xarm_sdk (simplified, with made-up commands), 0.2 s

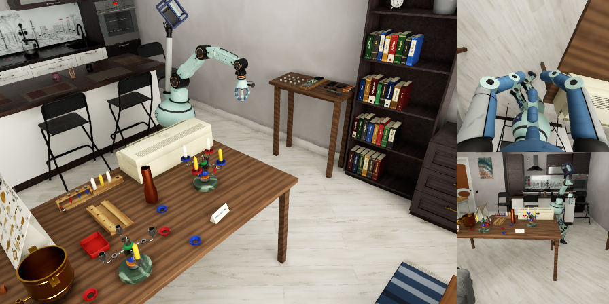R 296 -529 306, 0 -1 -100, -99 -16 0, 30, tips 0 -23 146, 20 11 146, -20 11 146. Base. Camera -534 -2613 1230, 27 81 -52, 94 -35 -6
arm.set_servo_cartesian([295.9, -528.5, 306.1, 179.9, -0.7, -81.0])
arm.set_gripper_position(178)
arm.move_thumb(0.0, -22.9, 146.4)
arm.move_index(20.0, 11.2, 146.4)
arm.move_middle(-20.1, 11.1, 146.1)
base.move(0.0, 0.0, 0.0)

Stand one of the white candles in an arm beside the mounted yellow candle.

arm.set_servo_cartesian([296.5, -528.9, 305.7, 179.9, -0.7, -81.0])
arm.set_gripper_position(177)
arm.move_thumb(0.0, -22.5, 146.3)
arm.move_index(20.1, 11.1, 146.3)
arm.move_middle(-20.2, 11.1, 146.1)
base.move(-53.8, -1.0, 5.3)
